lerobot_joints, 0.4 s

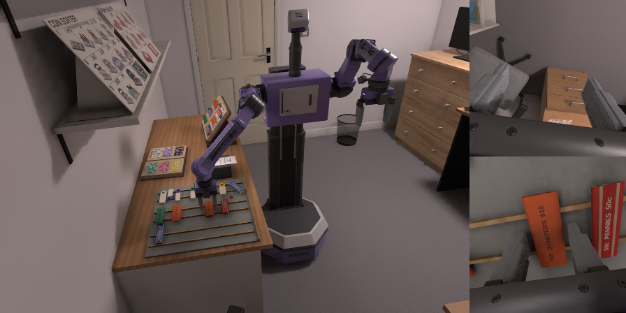R joints 105 1 -48 79 78 -63 -48, 498 -512 36, -1 0 -100, -2 100 0, 50. L joints 144 -4 15 54 30 -109 49, 589 139 410, 0 0 -100, 0 100 0, 94. Torso joints 739. Base. Camera 1535 -436 884, -86 5 -51, 10 99 -8
{"right_j1.pos": 105.2, "right_j2.pos": 0.8, "right_j3.pos": -47.6, "right_j4.pos": 78.9, "right_j5.pos": 78.5, "right_j6.pos": -63.2, "right_j7.pos": -48.2, "right_grip.pos": 54, "left_j1.pos": 143.9, "left_j2.pos": -4.0, "left_j3.pos": 14.6, "left_j4.pos": 54.3, "left_j5.pos": 29.7, "left_j6.pos": -109.1, "left_j7.pos": 49.3, "left_grip.pos": 100, "t1.pos": 739.1, "forward.pos": 0.0, "left.pos": 0.0, "turn_left.pos": 0.0}

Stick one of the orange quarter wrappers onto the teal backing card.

{"right_j1.pos": 104.6, "right_j2.pos": 1.1, "right_j3.pos": -47.3, "right_j4.pos": 78.5, "right_j5.pos": 78.6, "right_j6.pos": -62.6, "right_j7.pos": -48.5, "right_grip.pos": 54, "left_j1.pos": 143.9, "left_j2.pos": -4.0, "left_j3.pos": 14.6, "left_j4.pos": 54.3, "left_j5.pos": 29.7, "left_j6.pos": -109.1, "left_j7.pos": 49.3, "left_grip.pos": 100, "t1.pos": 739.2, "forward.pos": 0.2, "left.pos": 0.0, "turn_left.pos": 0.0}
